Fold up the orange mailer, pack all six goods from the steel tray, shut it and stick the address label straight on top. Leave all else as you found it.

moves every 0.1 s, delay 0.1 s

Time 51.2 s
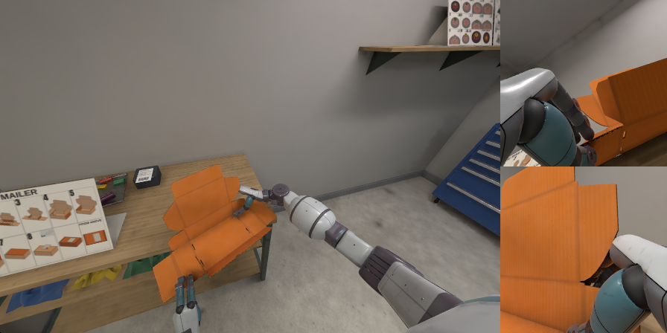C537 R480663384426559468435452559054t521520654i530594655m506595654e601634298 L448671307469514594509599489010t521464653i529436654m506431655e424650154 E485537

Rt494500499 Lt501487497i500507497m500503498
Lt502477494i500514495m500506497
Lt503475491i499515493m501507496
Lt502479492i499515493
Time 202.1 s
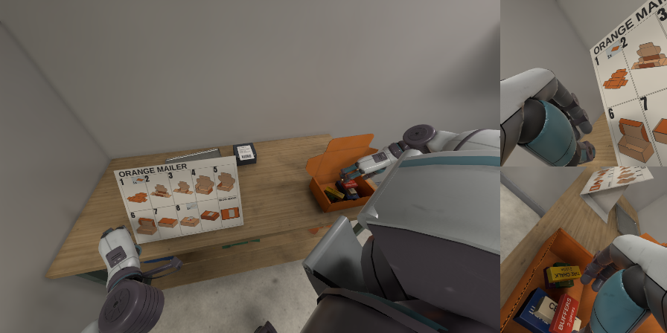C545 R620636371498597525400500490075t521510653i530606655m506605655e667550261 L406635302455579542558562446013t521458653i530425654m506425654e381623168 E458545

hold
hold
hold
hold
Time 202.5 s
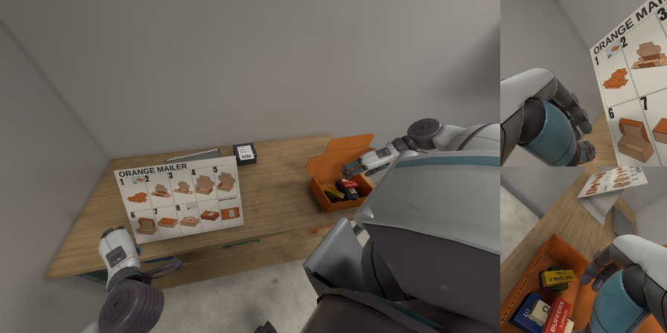C545 R620635371498597524400500490075t521510653i530606655m506605655e667549260 L406635302455579542558561446013t521458653i530425654m506425654e381623168 E458545

hold
R500499499
R500500499
hold
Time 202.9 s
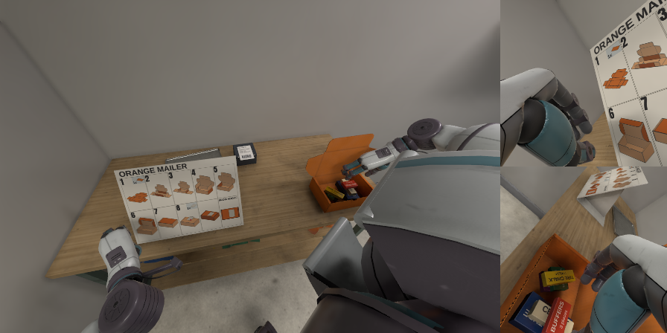C545 R620635370498597525400500490075t521510653i530606655m506605655e667549260 L406635302455579542558561446013t521458653i530425654m506425654e381623168 E458545

hold
hold
R499500500
B499499500
R498500501 B499499499
